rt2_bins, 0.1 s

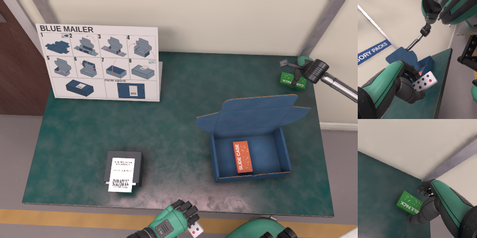R 579 -505 825, 2 2 -100, 61 -79 0, 72, tips 15 3 125, 21 90 126, 4 90 125, -13 91 121, -27 88 109. L 361 164 939, 2 -50 -86, 0 86 -50, 33, tips 14 -18 125, 21 -66 125, 4 -66 125, -13 -65 121, -28 -62 109. Base. Camera 307 232 1848, 34 -22 -91, -56 -83 0

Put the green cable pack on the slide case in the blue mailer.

0 128 127 119 128 128 126 65 128 128 128 128 128 128 128 128 128 128 128 128 128 128 128 128 128 128 128 128 128 208 128 128 128 128 128 128 128 128 128 128 128 128 128 128 128 128 128 128
